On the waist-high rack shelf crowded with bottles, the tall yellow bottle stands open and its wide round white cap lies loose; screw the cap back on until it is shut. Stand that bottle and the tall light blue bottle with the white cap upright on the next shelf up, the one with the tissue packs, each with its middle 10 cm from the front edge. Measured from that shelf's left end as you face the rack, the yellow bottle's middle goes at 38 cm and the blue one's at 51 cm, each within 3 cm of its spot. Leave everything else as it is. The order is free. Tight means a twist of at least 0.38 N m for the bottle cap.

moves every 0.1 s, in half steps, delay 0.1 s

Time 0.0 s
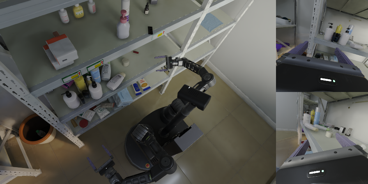C562 R576807485401507487486457589110e673767423 L459807292435507575576497566110e575768268

hold
R498494501 L500494500
R498480501e500482500 L500480500e500482500
R500464500e500464500 L497466500e499464498
R499454498e499454498 L497456500e498454501
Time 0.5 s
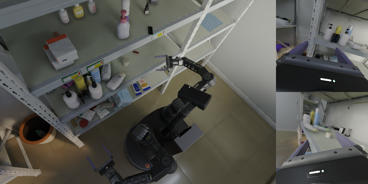C562 R576804485401507487486457589110e673765423 L459804292435507576576497565110e575766269

R499454498e497456497 L500454500e500456503
R498456501e499458498 L500456500e501460502
R498464501e501464502 L498464501e500464497
R497476500e504472505 L497476500e498470494
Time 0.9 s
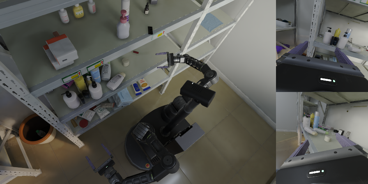C562 R576793485401507487486457589110e672753423 L459793292435507575575497566110e575754269

R499492498
R500500500
hold
hold
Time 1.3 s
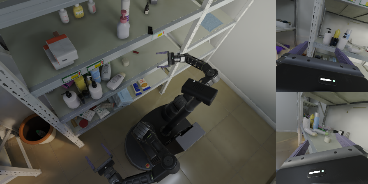C562 R576792485401507487486457589110e673752423 L459792292435507575576497566110e575752268

L498500501
R496500501499502498490 L498498507500500500482
R487502503 L498492520499502498500
R475504505498506494500 L496482537497506497500
R464508506497512490500 L493472560495510497500
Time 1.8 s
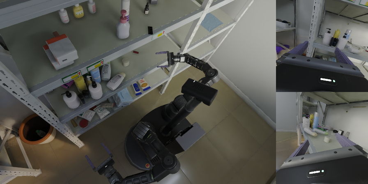C562 R574792485401508489487457589104e672751423 L459791295436508576576497565106e575750270

R452508508496514488500 L491464577493512495500
R444510510493514488500 L492460592491512492500
R439512514491516486500 L493458599489512493500e495464532
R436514513490516488500 L494458600488512495500e496470529
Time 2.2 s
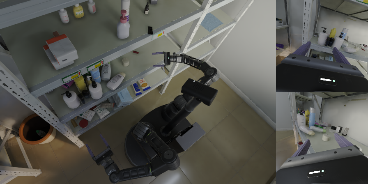C562 R563794487401516499492463592100e667745423 L457783313443516581581497558092e573742276

R435512509488512489500 L494460600486512493500e493470529
R435514509487510487500 L495464602485512491500
R435514509484506487500 L495468602485510491500
R437514508483504488500 L494472600484508490500
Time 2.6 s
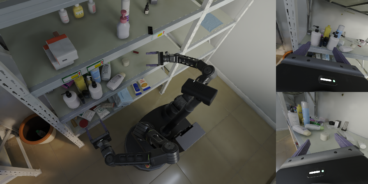C562 R549798490403526504497472596100e660743428 L456774335452529583586498551092e570734284

R441516507481504490500 L491476603482508491500
R448516506483504488500 L488482603482506491500
R453516505483506485500 L481490600484506493500
R458516506486508483500 L474498598485506494500
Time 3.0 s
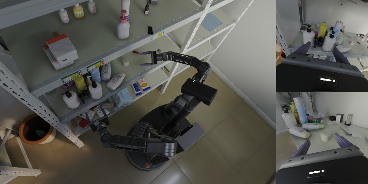C562 R536802491406535503498486599100e651743434 L454770359459544580589498546092e562726291

R464514506489512483500 L465506596489508496500
R470514504490514485500 L455514591493508498500
R473512504491516486500 L445522584498508501500
R473510504493518485500 L436526576505508503500
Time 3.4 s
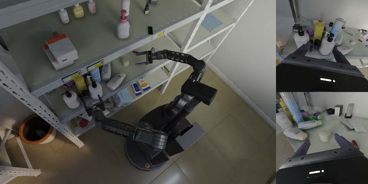C562 R528805493411546507506495600100e643739434 L445773380466552578591499541092e543720297

R477510503493516485500 L429530568511510507500
R480508504494514487500 L426530558515510509500
R484506503495514491500 L433526547516508507500
R490502500498510494500 L445520534514506507500
